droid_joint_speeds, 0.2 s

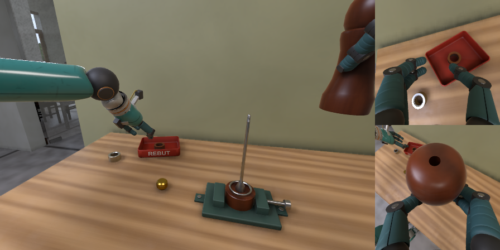R joints 64 54 -27 116 71 -81 108, 516 -110 298, 48 46 -75, 70 -71 1, 37, tips 0 -27 145, 12 28 147, -12 27 146. L joints 54 59 -49 83 42 -52 122, 656 358 77, 66 7 -75, -11 -98 -19, 45, tips 0 32 146, 12 -30 146, -12 -30 147. Torso joints 477. Base. Head 20 19. Camera 196 32 293, 89 32 -33, 34 -94 0

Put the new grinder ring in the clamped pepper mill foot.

[0.02, 0.00, 0.01, 0.01, 0.00, -0.01, 0.01, 0.82, 0.000, 0.000, 0.000, 0.000, 0.000, 0.000, 0.000, 0.000, 0.000, -0.35, 0.75, -0.08, 0.44, 0.85, 0.76, -0.85, 0.64, 0.000, 0.000, 0.000, 0.000, 0.000, 0.000, 0.000, 0.000, 0.000, -0.003, 0.000, 0.000, 0.00, 0.00, 0.00]
